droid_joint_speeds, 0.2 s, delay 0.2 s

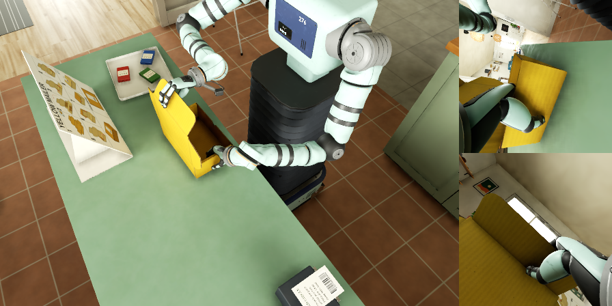R joints 54 35 -62 116 2 -95 113, 546 -45 1052, 78 9 -62, 62 -1 78, 0, tips 13 35 103, 18 46 105, 4 46 104. L joints 23 18 -13 96 81 -85 -57, 487 106 845, 44 -12 -89, 9 99 -9, 5, tips 11 -32 103, 18 -50 105, 3 -51 105. Torso joints 286. Base. Camera 763 625 1775, -31 -47 -83, -82 57 -1

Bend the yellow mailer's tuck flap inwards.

[0.00, 0.00, 0.01, 0.00, 0.03, 0.00, -0.02, 1.00, 0.000, 0.000, 0.000, 0.000, 0.000, 0.000, 0.000, 0.000, 0.000, 0.00, 0.00, 0.00, 0.00, 0.00, 0.00, 0.00, 1.00, 0.000, 0.000, 0.000, 0.000, 0.000, 0.000, 0.000, 0.000, 0.000, 0.000, 0.000, 0.000, 0.00]
